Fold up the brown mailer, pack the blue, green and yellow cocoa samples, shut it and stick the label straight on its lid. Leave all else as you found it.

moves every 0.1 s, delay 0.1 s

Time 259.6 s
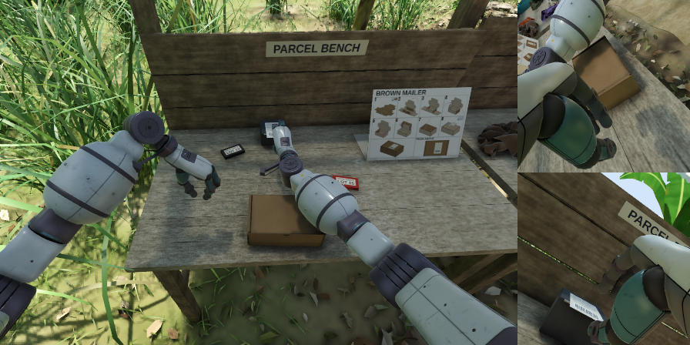C546 R517665456495562579497421562044t521526653i530590655m506590654e574634297 L452652370496600500400496503017t521461653i530423655m506423655e375622281 E500546

hold
R499507509
R498514518
R497517525
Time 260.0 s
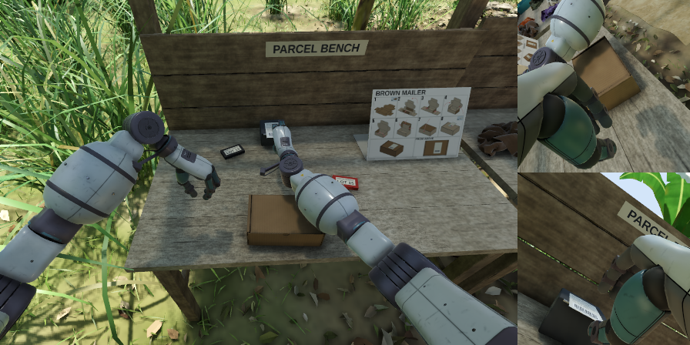C546 R516666458495562579497421561044t521526653i530590655m506590654e570632300 L452652370496600500400496503017t521461653i530423655m506423655e374622282 E500546

R498517525
R499511521
R499507517
R499504515
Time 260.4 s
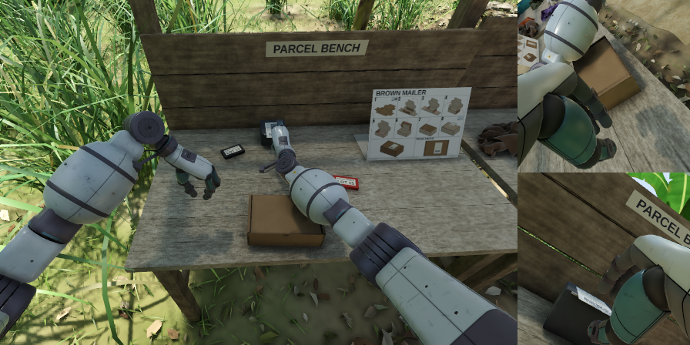C546 R516672467495561579497421561044t521526653i530590655m506590654e562625309 L452652370496600500400496503017t521461653i530423655m506423655e375622281 E500546

R499502513
R500501508
hold
hold
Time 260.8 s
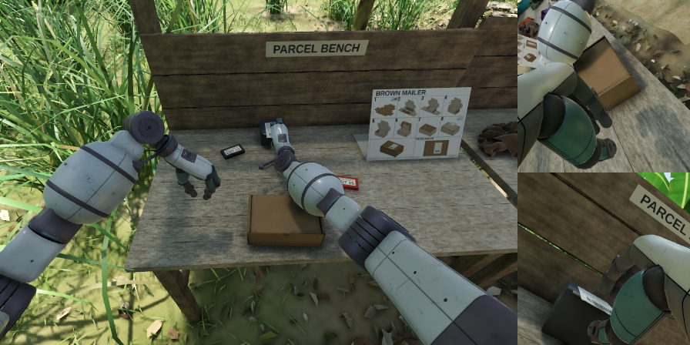C546 R516673472495562579497421561044t521526653i530590655m506590654e558621313 L452652370496600500400496503017t521461653i530423655m506423655e375622281 E500546

hold
hold
hold
Rt500504500i500496500m500497500
Rt500506500i500494500m500495500
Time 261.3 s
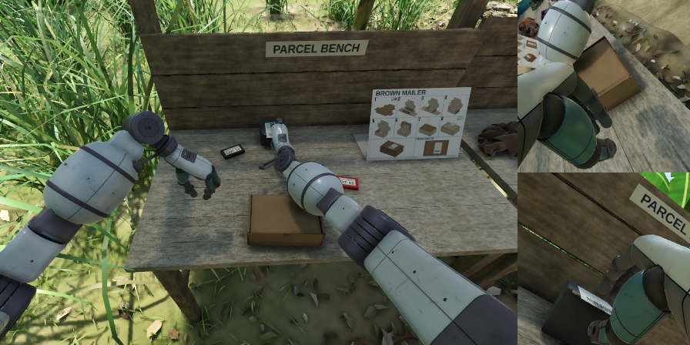C546 R516673472495562579497421562044t521526653i530590655m506590654e558621313 L452652370496600500400496503017t521461653i530423655m506423655e375622282 E500546

Ri500494500
Rt500505500i500494500m500495500
Rt500504500i500494500m500495500
Rt500504500i500494500m500495500
